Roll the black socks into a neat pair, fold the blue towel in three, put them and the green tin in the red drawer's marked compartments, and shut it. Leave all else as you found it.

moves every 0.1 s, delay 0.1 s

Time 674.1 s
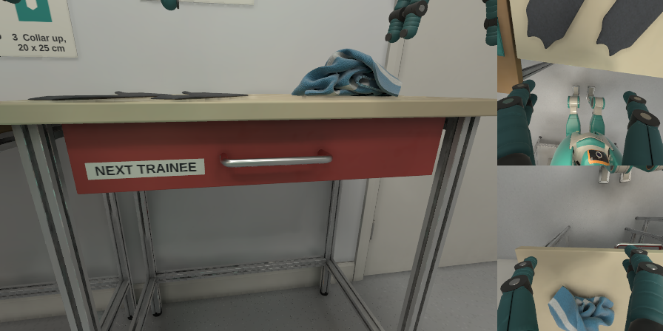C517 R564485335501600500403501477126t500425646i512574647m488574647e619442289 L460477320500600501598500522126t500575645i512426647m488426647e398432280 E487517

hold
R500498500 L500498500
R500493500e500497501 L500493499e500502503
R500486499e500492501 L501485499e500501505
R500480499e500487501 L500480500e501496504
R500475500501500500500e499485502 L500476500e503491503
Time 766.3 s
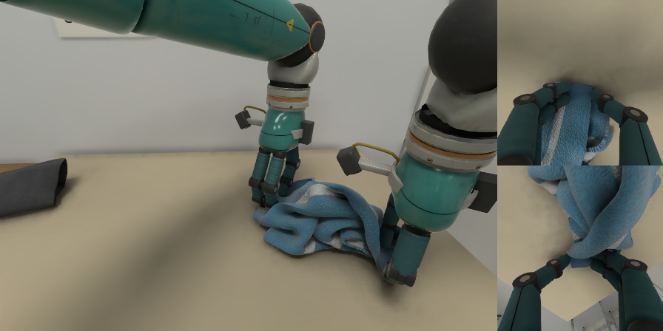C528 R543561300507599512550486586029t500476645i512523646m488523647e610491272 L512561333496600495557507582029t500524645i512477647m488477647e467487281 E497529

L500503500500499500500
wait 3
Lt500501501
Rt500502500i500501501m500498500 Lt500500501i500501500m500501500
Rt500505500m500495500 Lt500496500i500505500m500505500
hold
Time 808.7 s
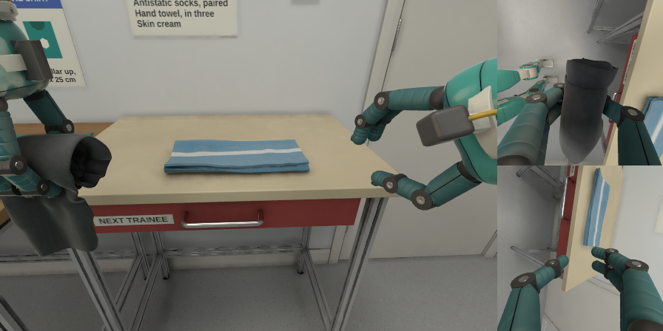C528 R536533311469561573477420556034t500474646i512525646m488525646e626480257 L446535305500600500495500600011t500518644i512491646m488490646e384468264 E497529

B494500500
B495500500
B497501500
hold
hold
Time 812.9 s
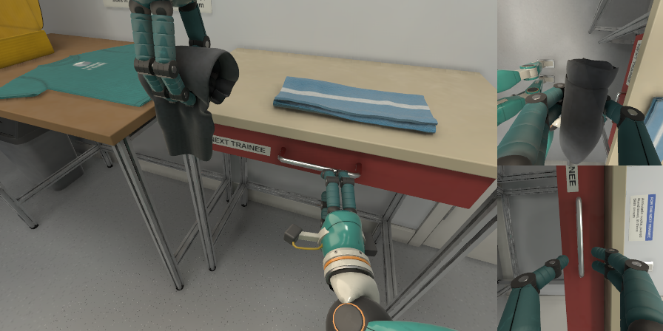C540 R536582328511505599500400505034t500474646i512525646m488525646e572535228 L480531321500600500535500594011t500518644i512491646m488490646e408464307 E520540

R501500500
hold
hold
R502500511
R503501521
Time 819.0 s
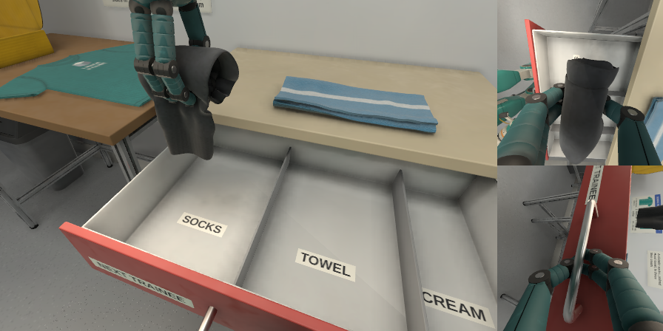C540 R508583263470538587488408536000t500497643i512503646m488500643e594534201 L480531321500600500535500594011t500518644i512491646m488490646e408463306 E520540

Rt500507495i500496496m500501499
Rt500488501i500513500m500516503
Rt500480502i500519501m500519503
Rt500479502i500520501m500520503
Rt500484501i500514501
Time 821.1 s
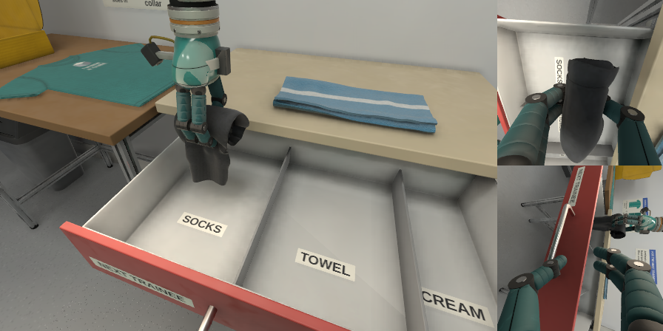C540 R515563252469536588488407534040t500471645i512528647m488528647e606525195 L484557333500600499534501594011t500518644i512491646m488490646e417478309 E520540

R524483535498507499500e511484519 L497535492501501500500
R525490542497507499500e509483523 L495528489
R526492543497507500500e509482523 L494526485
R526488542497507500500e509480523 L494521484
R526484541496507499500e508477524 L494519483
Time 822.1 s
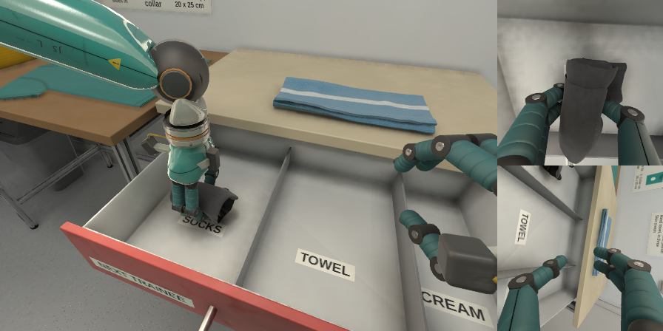C540 R542545292492552585498415552040t500471645i512528647m488528646e616501219 L479585320500600500535500594011t500518644i512491646m488490646e415493304 E520540

R519494541485508502500e495470529
R518497543484508502500e492474529
R519497544484509502500e489477530
R519497544484509502500e486479530
R519497544484509502500e482482529
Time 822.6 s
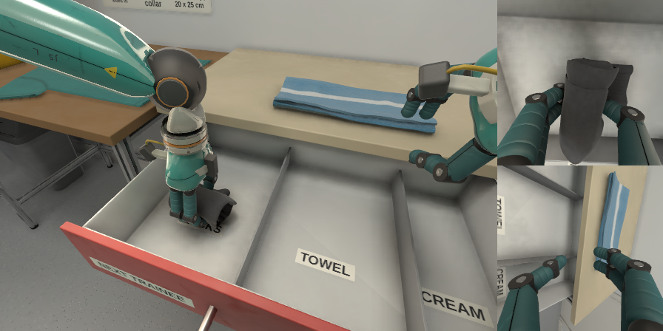C540 R553542314503575567511434574040t500471645i512528647m488528646e613486235 L479586319500600500535500594011t500518644i512491646m488490646e414493304 E520540

R519496544485509502500e478485530
R519498544485509502500e473488531
R519500543485508502500 L500501499
R517497538487507502500
R515499532488507501500
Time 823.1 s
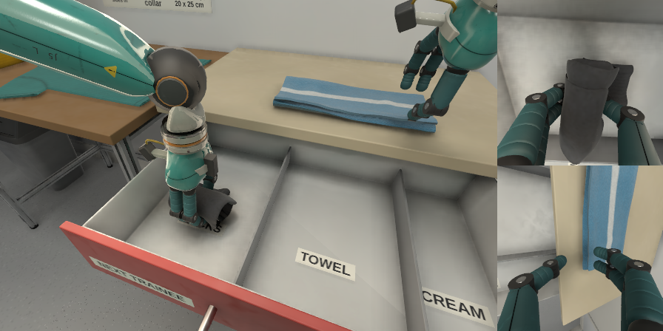C540 R563541335508589544524455586040t500471645i512528647m488528646e600478252 L479586319500600500535500594011t500518644i512491646m488490646e414493304 E520540

R513499527490506501500
R508499517
hold
R502500500500501499500
hold
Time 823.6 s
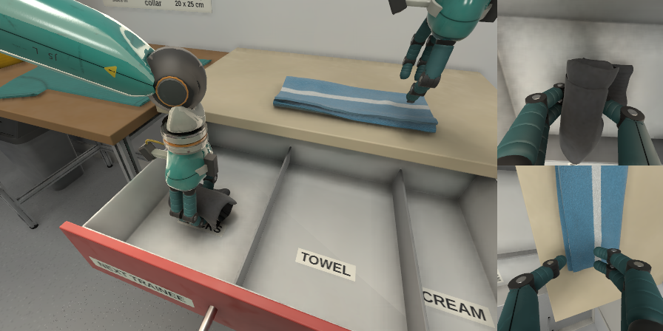C540 R569540349509596528533471590040t500471645i512528647m488528646e586477261 L479586319500600500535500594011t500518644i512491646m488490646e414493304 E520540

hold
Li500508497m500509497
Lt500497498i500499499m500500499
Lt500510501i500483501m500484501
Lt500519501i500474501m500475500
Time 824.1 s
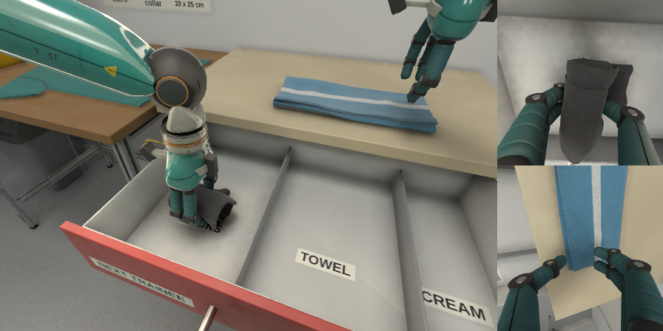C540 R569540349510596527533471590040t500471645i512528647m488528646e585477262 L479586319500600500535500594012t500519644i512490646m488489646e414493304 E520540

Lt500521501i500473500m500474500
Li500483499m500483499
Lt500506500i500492500m500492500
Lt500501500i500498500m500498500
hold
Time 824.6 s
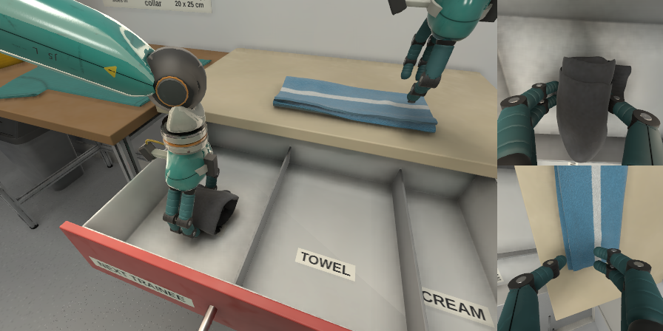C540 R569540348510596527533471590040t500471645i512528647m488528646e585477262 L479586319500600500535500594061t500540645i512462646m488462646e414493304 E520540

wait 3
L500499500
L500496500
L500492500
L500484501
L501476501
L502468503
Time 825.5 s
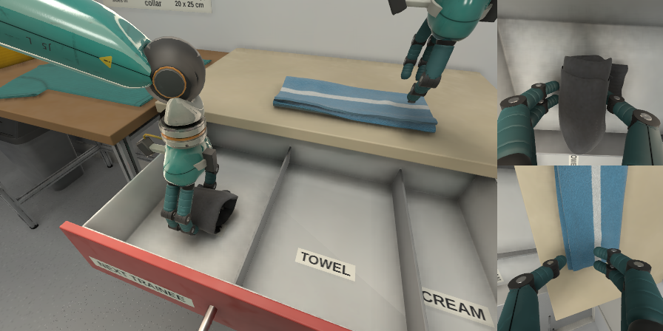C540 R569540349510596527533471590040t500471645i512528647m488528646e585477262 L479582319500600500535500594061t500540645i512461647m488462647e413491305 E520540

L502462504
L502455507
L504451509
L510452514500500500500e504473506
L516457519501499499500e512477507
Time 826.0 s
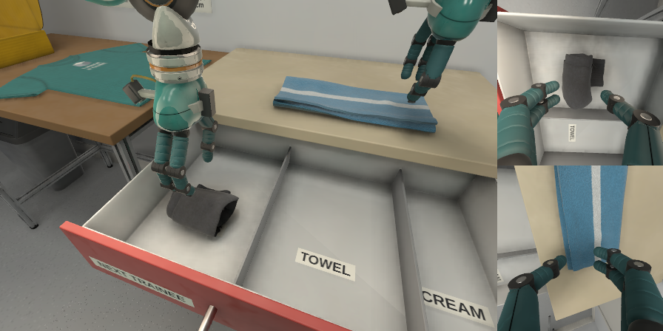C540 R569540349510596527533471590040t500471645i512528647m488528646e585477262 L480560322500600501535500594061t500540645i512461647m488462647e410479306 E520540

L526469526504500498500
L533481531506500498500
L537490534507500498500
L539493536508500497500
L539494535508500497500
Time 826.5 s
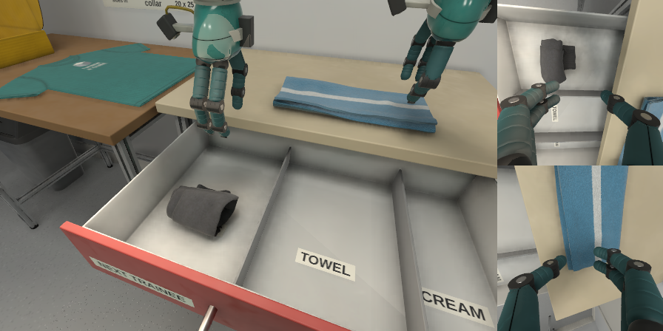C540 R569541348510596527533471590040t500471645i512528647m488528646e585477262 L494545336503600508535492593061t500540645i512461647m488462647e422473311 E520540

L538494535508500497500
L538494535508500497500
L539494535508500498500
L539494535508500498500
L536495532508500497500
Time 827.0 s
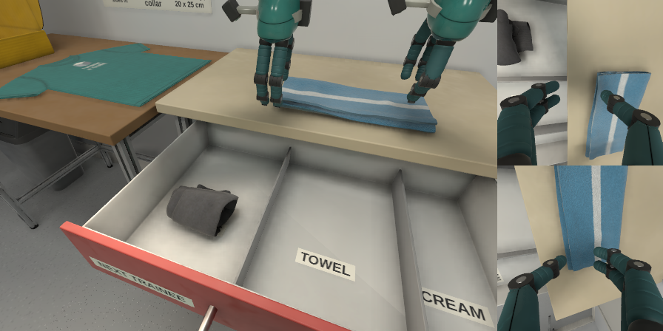C540 R569541348511596527533471590040t500471645i512528647m488528646e585477262 L515542356508597521534478591061t500540645i512461647m488462647e444475312 E520540

L522497520
L507499507
L500500502
hold
hold
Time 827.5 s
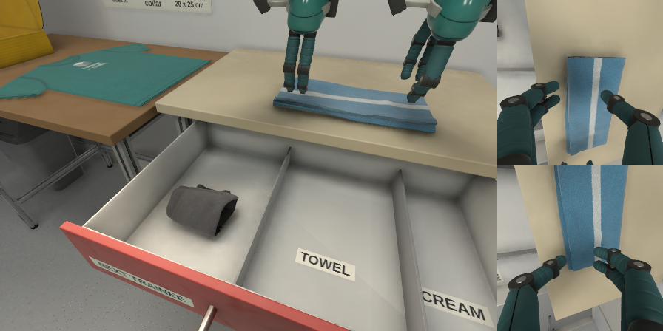C540 R569541349510596527533471590040t500471645i512528647m488528646e585477262 L525540365510596527533471590061t500540645i512461647m488462647e457475309 E520540

hold
hold
R503514503499501501500t500498500i500502500m500502500 L504512504499501501500t500495500i500505500m500505500
R507527506497501501500 L508523509497501501500
R508533507497501501500 L509528509497501501500t500495500i500505500m500505500
R506527506498501501500 L507524507498501501500t500495500i500505500m500505500
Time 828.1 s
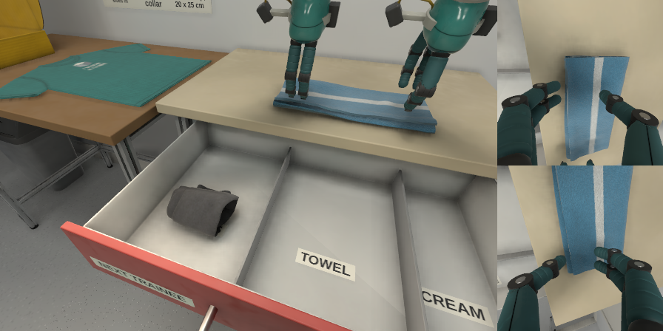C540 R570546350510596525534473590042t500470645i512529647m488529647e581480263 L527546366510596525534473590055t500537645i512464647m488465647e463478307 E520540

R503522502 L503520503t500498500i500501500m500501500
R501516500 L501515501t500494499i500505499m500505499
R501509500 L499509501t500498500i500502500m500502500
L500504500t500493499i500505499m500506499
Rt500498501 Lt500498500i500501500m500501500
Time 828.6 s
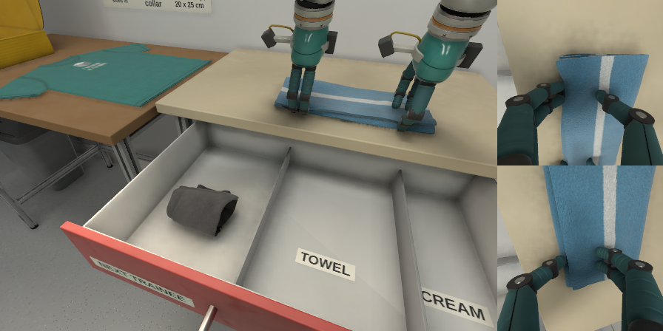C540 R572556351509597523535475590042t500470645i512530647m488530647e574485265 L529555368509597523535475590045t500531645i512469646m488469646e473483302 E520540

Lt500501501i500500501m500499501
Rt500497501 Li500498501m500497501
Rt500496501 Lt500503500
Lm500496501
L501504502i500497501
Rt500495502 L501505502
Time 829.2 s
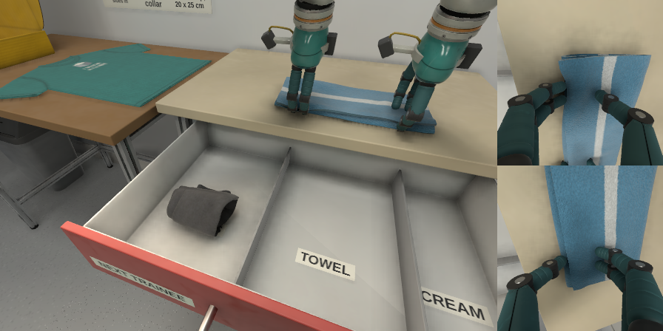C540 R572556351509597523535475590042t500471645i512530647m488530647e574485265 L529555368509597523535475590042t500531645i512471646m488472646e473483302 E520540

hold
Rt500494502 Li500497502m500496502
Lm500495502
Rt500493502 Li500496502
Rt500503501i500495500m500495500 Lt500496500i500504501m500503501
Rt500504500 Lm500504500
Rt500505500i500495500m500495500 Lt500496500i500505500m500504500
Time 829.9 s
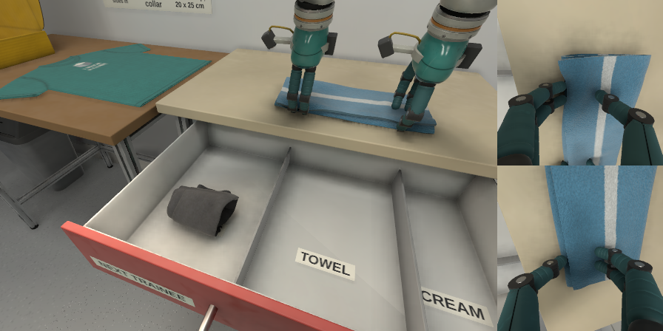C540 R572556351509597523535475590039t500472645i512528647m488528647e573485265 L529555368509597522536476590040t500530645i512473646m488473646e475483301 E520540

Rt500505500i500495500m500495500 Lt500496500i500505500m500504500
Ri500495500m500495500 L500504502t500496501i500504501m500503501
Rt500503501i500495500m500495500 Lt500496500i500504501m500503501
Rt500503501i500495500m500495500 Lt500495500i500504501m500503501
Rt500504501i500494500m500495500 Lt500494500i500504501m500504501
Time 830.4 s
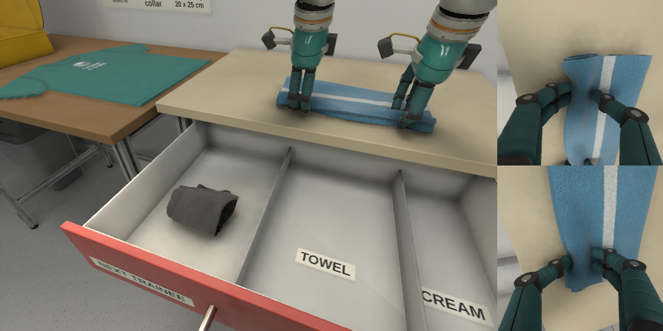C540 R572556351509597523535475590027t500479645i512523647m488523647e574485265 L529556368509597523535476590029t500526646i512480646m488479646e474483302 E520540

Rt500504501i500494500m500495500 Li500505500m500504501
Rt500505500i500494500m500494500 Lt500494500i500505500m500504501
Rt500506500i500493500m500494500 Lt500493499i500506500m500505500
Rt500506499i500493499m500494499 Lt500493499m500505500
Rt500506500i500492499m500493499 Lt500498499i500506500m500506500
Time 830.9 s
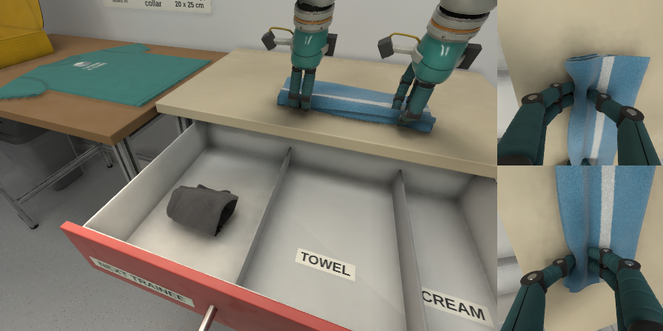C540 R572556352509597524535474590016t500485646i512518648m488518648e574485265 L529556368509597523535475590018t500520646i512486647m488485647e474483302 E520540

Rt500502499i500491498m500493499 Li500507499m500506500
Ri500496498m500493499 Li500507499m500507499
Rt500505498i500495498m500496498 Li500508499m500507499
Rt500510497i500492497m500493497 Lt500497499m500507499
Rt500514495i500488496m500490496 Lt500497499i500508499m500507499
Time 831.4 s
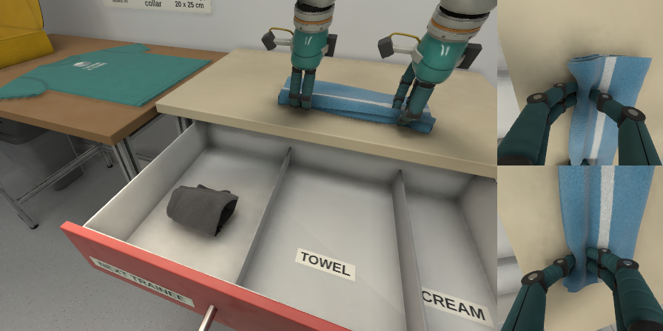C540 R572556352509597524535474590013t500486646i512516648m488516648e574485265 L529556368509597523535475590016t500523647i512490648m488489647e474484302 E520540

Rt500515494i500487495m500489496 Lt500497499i500508499m500507499
Rm500489496 Li500508499m500507499
Lt500497499i500503498m500508499
Lt500495498i500505497m500504498
Lt500489497i500508496m500507497
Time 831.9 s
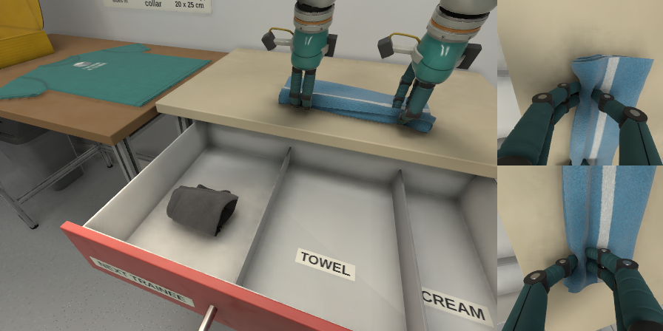C540 R572556352509597524535474590009t500489645i512515647m488515647e574485265 L529556368509597523535475590015t500526647i512494648m488494648e474484302 E520540

Lt500484495i500512495m500509495
Lt500483495i500512495m500511495
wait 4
R497482497497500501500 L498480496497500501500
R494462496495499502500 L497459491495499502500
R492458497496495502500 L494456487496495501500
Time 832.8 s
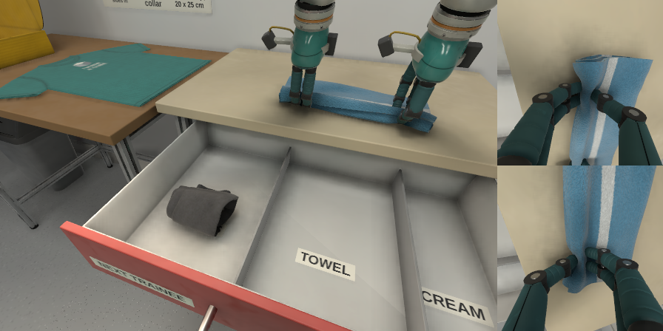C540 R571554351509597522536476590009t500489645i512515647m488515647e575483265 L529553367509597522536477590009t500523646i512497647m488496647e472482303 E520540

R489471497496489501500 L491470479496489501500
R488481499496485500500 L488481477496485501500
R488485501496483500500 L488483477496482500500
R487487500496481501500 L487485475496481500500i500511495
R486488499496481501500 L487487473496481500500
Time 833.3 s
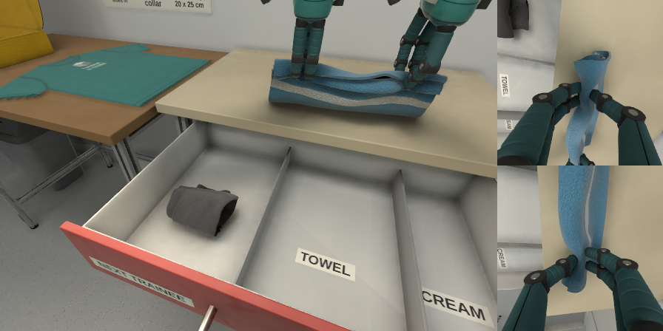C540 R566538350504599516516483597008t500489645i512514647m488514647e574475267 L524537357503599517516483597009t500522646i512497647m488496647e457472309 E520540

R485489499497481500500 L487489472496481500500
R484493497497481500500 L487491471496481501500
R482495495498481500500e497494501 L488494470496481501500
R480497493499482499500e503496500 L489498468496481500500
R479500490499482498500e508500498 L490502466497481500500
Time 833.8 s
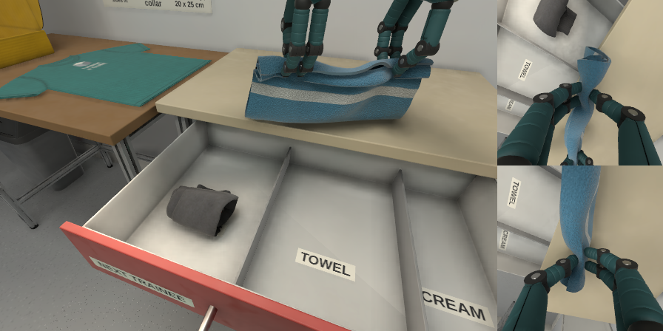C540 R557533349498599511481489598007t500490645i512514647m488513646e569472268 L516531342498599511481489598008t500522646i512498647m488496647e447469312 E520540

R478504488500481497500e509504497 L491505465498481501500
R477506487500481497500e510504497 L492506465498481501500
R476506486500482498500e508504497 L493507464498481500500
R476510484500482498500e506506497 L491511463497481501500
R476507485501481498500 L492507464498481501500
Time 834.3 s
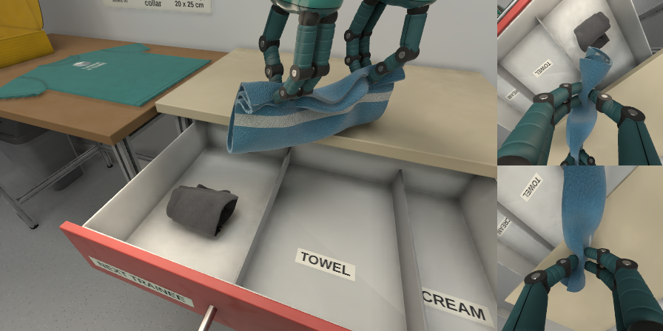C540 R545534342499600510449491585006t500490645i512514647m488513646e573473267 L511533322495600506449492586007t500521646i512498647m488496647e440471312 E520540

R476509485500481498500 L493508464498481500500
R477512485500481497500 L493511464497481500500
R478511488500481497500 L494511467497480500500
R481512489501482498500 L496514471498481501500e500509499
R481521488503483498500 L499521473498483501500
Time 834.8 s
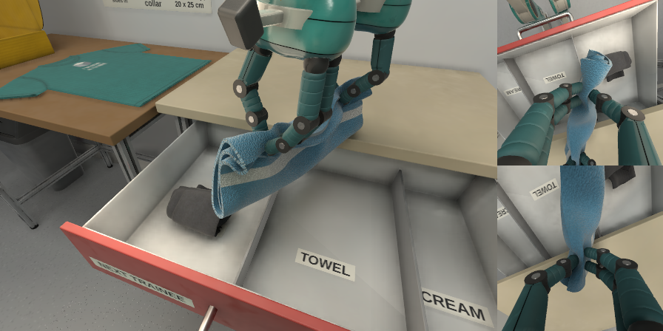C540 R533540335501599511422494562006t500490645i512513647m488513646e574476266 L507538303494600500422495562007t500521646i512498647m488496647e437476311 E520540

R482528488505485497500 L502527475497484502500
R487528491504488497500 L504528481497487502500
R493525495504490498500 L506525487497490501500e504550486
R496524496504491499500 L507524491498491501500e502571475
R502529497503494501500 L508529492499493503500e510557476
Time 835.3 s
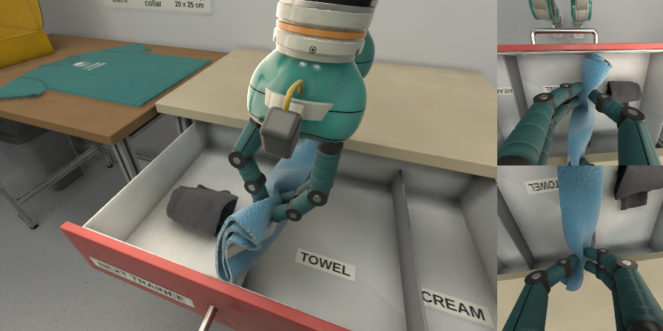C540 R525552330502598518408495540005t500490645i512513647m488512646e574482265 L509551292492599494409495540006t500521646i512498646m488496647e440490308 E520540

R512532499503498504500 L513533493502497504500e520529484
R521534498503500506500 L520534492503500506500
R527532498503500508500 L525532492503501508500
R528529498503500508500e524515483 L526528492503500507500
R528527497503500506500 L525526492503500506500
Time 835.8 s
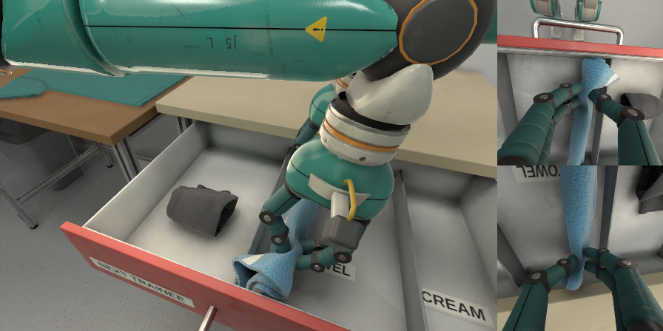C540 R532569328493597523407486534005t500491645i512513647m488512646e581493259 L517568288483598495407486535006t500521646i512498646m488497646e453508299 E520540

R525523497502500504500 L523524493502500504500
R523522497501500503500 L521522494502500503500
R522521497502500503500 L520521495501500502500
R521521497502500503500 L519521494501500502500
R514514498 L513514495
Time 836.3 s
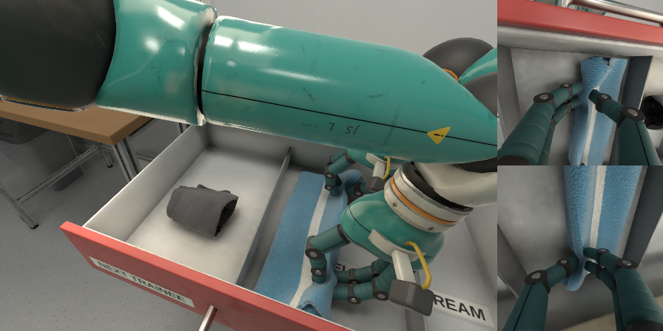C540 R544582326485595526409477533005t500491645i512513647m488513646e589499251 L529580285475597498409477534006t500521646i512498646m488497646e471511290 E520540

R506505500 L505505497
L500501499
hold
hold
hold
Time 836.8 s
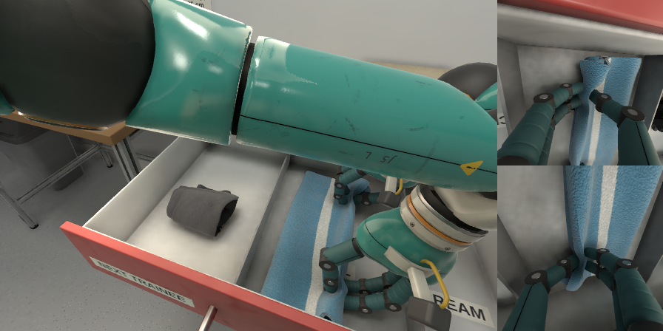C540 R548586325484595527409475533005t500491645i512513647m488513646e591501249 L533584284474597500409475533006t500521646i512498646m488497646e475511286 E520540

Rt500509496i500490497 Li500509496m500508496
Rt500500498i500498498m500500498 Lt500495498i500498499m500498499
Rt500485501i500511500m500512500 Lt500506500i500480501m500481501
Rt500476501i500519500m500519500 Lt500513500i500477500m500472501
Rt500476501i500520500m500520501 Lt500514500i500472499m500474500
Rt500485500i500517500m500512501 Li500481499m500482499
